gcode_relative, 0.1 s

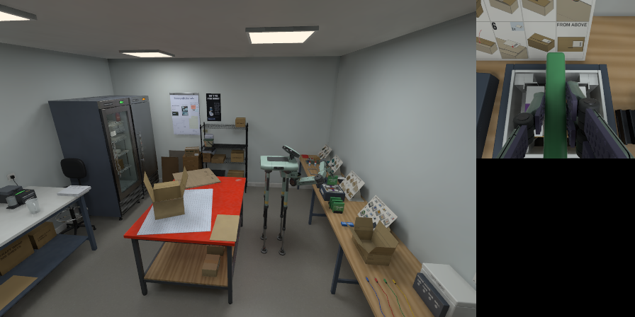R 715 80 1096, 59 -1 -81, -2 -100 0, 22. Base. Camera -295 -2616 2255, -8 94 -33, 100 8 0

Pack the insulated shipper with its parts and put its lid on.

G91 G1 X2.7 Y21.3 Z-2.0 A0.0 B0.0 C0.0 S10.2
